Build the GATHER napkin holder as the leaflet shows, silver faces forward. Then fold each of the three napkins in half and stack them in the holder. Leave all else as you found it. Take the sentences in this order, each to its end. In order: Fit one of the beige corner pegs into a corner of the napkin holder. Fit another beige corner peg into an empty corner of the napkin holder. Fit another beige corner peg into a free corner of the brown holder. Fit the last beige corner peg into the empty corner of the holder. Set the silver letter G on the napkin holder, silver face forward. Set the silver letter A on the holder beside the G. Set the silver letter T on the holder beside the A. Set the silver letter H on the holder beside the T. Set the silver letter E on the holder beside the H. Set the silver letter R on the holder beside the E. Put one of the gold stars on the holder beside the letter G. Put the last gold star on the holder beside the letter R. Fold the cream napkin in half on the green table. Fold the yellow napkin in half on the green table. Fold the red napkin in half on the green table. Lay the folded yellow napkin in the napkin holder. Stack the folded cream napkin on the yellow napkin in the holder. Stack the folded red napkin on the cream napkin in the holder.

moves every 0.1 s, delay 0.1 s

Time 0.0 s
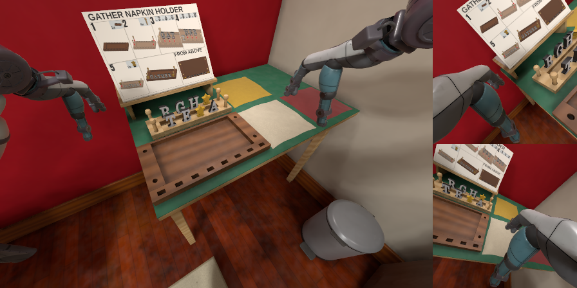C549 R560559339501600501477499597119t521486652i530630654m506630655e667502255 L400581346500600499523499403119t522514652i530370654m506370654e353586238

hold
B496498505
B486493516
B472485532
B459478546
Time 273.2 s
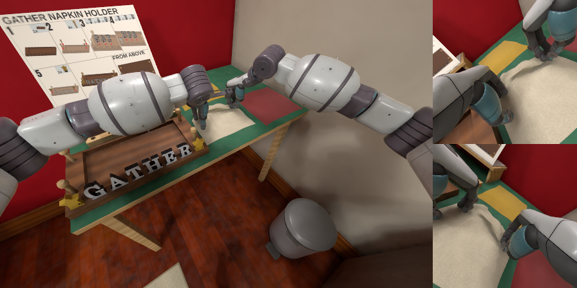C548 R522604404500600500439500579000t523559649i529572653m506554651e627566313 L483610380501600499530499405046t522475653i530408655m506409654e390560296

Lt500497500i500501500m500501501
Lt500495500i500505500m500504500
Lm500505500
Lt500496500i500505500m500505500
Lt499496500i500505500m500505500
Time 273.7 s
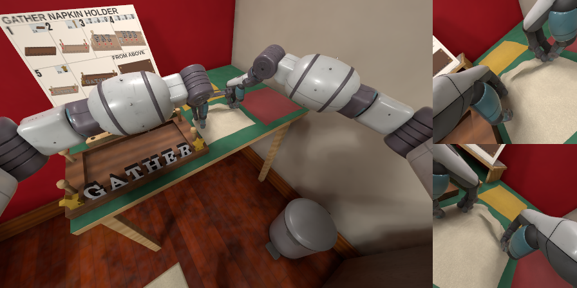C548 R522604404500600500439500579000t523559649i529572653m506554651e627566313 L483610380501600499530499405039t522471653i530411655m506412654e390560295

Li500506500m500505500
Lt500496500i500501500m500505500
Lt500496500m500505500
Lt500496500m500505500
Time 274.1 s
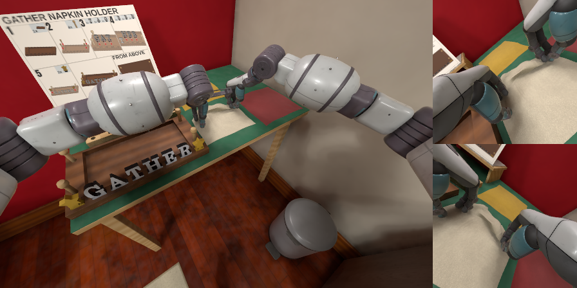C548 R522604404500600500439500579000t523559649i529572653m506554651e627566313 L483609380501600500530499405032t521467653i530412655m506418654e390560295

Lt500496500m500505500
Lt500496500m500505500
Lt500496500m500505500
L500505499498500500500t500496500m500505500
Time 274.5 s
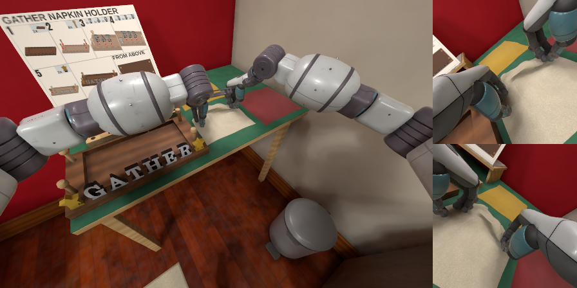C548 R522604404500600500439500579000t523559649i529572653m506554651e627566313 L483610380501600500530499405024t522462653i530411655m506424655e390560295

Lt500496500m500505500
L501504499t500496500m500506500
Lt500496500m500506500
Lt500496500m500501499
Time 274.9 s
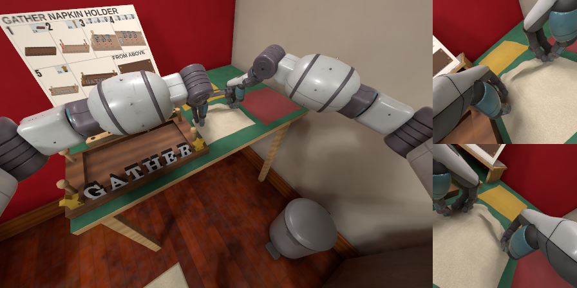C548 R522604404500600500439500579000t523559649i529572653m506554651e627566313 L483609380501600499530499405017t522457653i530411655m506428655e390560295

Lt500496500
Lt499496500
L500504499t499496500
Lt500496500
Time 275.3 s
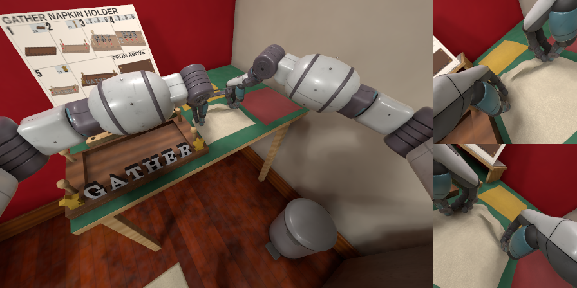C548 R522604404500600500439500579000t523559649i529572653m506554651e627566313 L483609380501600499530499405011t521451653i530411655m506430654e390560296

Lt500496500
Lt500495500
Lt501493497i500507498m500502499
Lt502483493i500514497m500506498
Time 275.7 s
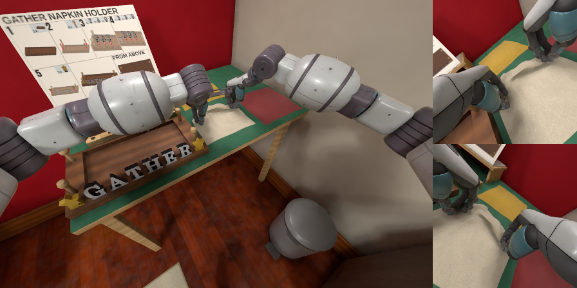C548 R522604404500600500439500579000t523559649i529572653m506554651e627566313 L483609380501600499530499405005t521446653i530411655m506430654e390560295

Lt503476488i499520495m500509496
L501502499i499516496
L500499500500500500500
hold
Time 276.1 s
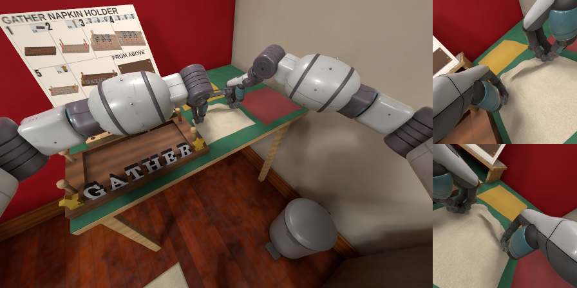C549 R522604404500600500439500579000t523559649i529572653m506554651e627566313 L483610380501600499530498405000t523433648i529421653m506436652e390560295

hold
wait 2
L500498500t501493496i500509498m501501500
L500496500t499517503i500494501m500490502
L500494500t498542506i501477502m499466503
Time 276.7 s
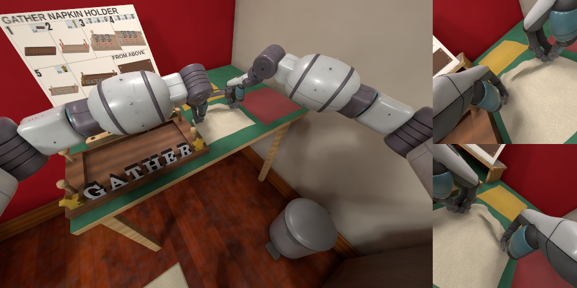C549 R522604404500600500439500579000t523559649i529572653m506554651e627565313 L483609380501600499530498405000t523435648i530421653m506435652e390560295

L500494500t498557506i500476503m500459503
L500494500t499542502i500478501
L500495500t500522499i500490499m501487499
Lt500507499
